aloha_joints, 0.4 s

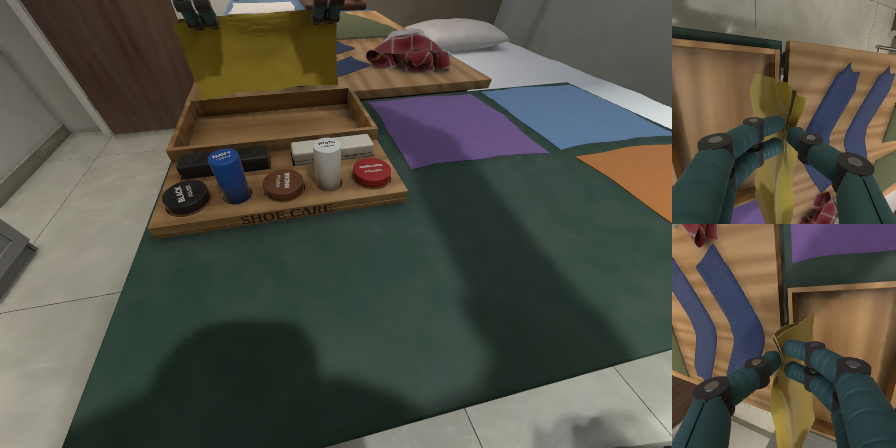R joints 95 33 -81 57 78 -67 -131, 680 -101 972, 42 0 -91, -91 1 -42, 1, tips 0 -11 146, 12 8 146, -12 7 146. L joints 100 29 -89 53 -95 63 49, 682 72 972, 42 0 -91, 91 0 42, 1, tips 0 11 146, 12 -8 146, -12 -8 146. Torso joints 486. Base. Head -12 48. Camera 185 -16 1041, 65 -14 -74, -21 -98 0
[1.739, 0.499, -1.556, 0.923, -1.654, 1.105, 0.852, 0.01, 0.000, 0.011, 0.146, 0.012, -0.008, 0.146, -0.012, -0.008, 0.146, 1.663, 0.574, -1.421, 1.003, 1.363, -1.167, -2.292, 0.01, 0.000, -0.011, 0.146, 0.012, 0.008, 0.146, -0.012, 0.007, 0.146, 0.486, 0.000, 0.000, 0.000, -0.209, 0.839]

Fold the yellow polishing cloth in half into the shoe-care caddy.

[1.689, 0.373, -1.542, 0.672, -1.633, 1.068, 0.722, 0.00, 0.000, 0.009, 0.146, 0.012, -0.006, 0.146, -0.012, -0.006, 0.146, 1.623, 0.477, -1.411, 0.810, 1.366, -1.111, -2.405, 0.00, 0.000, -0.010, 0.145, 0.012, 0.007, 0.146, -0.012, 0.007, 0.146, 0.486, 0.000, 0.000, 0.000, -0.210, 0.838]
